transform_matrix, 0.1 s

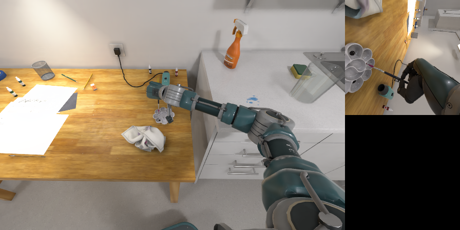R 699 -123 105, 74 -34 -58, 41 91 0, 0, tips 18 36 106, 19 53 108, 7 44 64, -10 42 58, -22 41 52. Base. Head -17 50. Camera 128 -26 614, 61 -19 -77, -29 -96 0
matrix: -0.528 0.413 0.742 0.699 0.237 0.911 -0.338 -0.123 -0.815 -0.002 -0.579 0.105; gripper: 0.000; thumb: 0.018 0.036 0.106; index: 0.019 0.053 0.108; middle: 0.007 0.044 0.064; ring: -0.010 0.042 0.058; little: -0.022 0.041 0.052
base: 0.000 0.000 0.000
head: -0.297 0.871

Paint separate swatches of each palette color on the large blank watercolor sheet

thumb: 0.018 0.040 0.104; index: 0.020 0.050 0.106; ring: -0.011 0.043 0.058; little: -0.021 0.041 0.052
